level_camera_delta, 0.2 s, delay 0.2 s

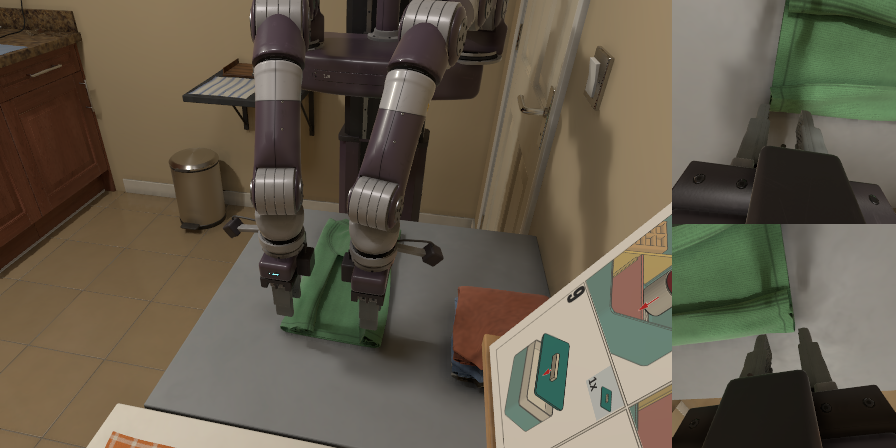R -77 552 621, 2 99 10, -22 10 -97, 32. L 60 554 592, 2 99 11, 22 -11 97, 31. Base. Camera 1424, 0 54 84, 100 -1 0

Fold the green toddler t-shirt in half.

R500517500 L499517500
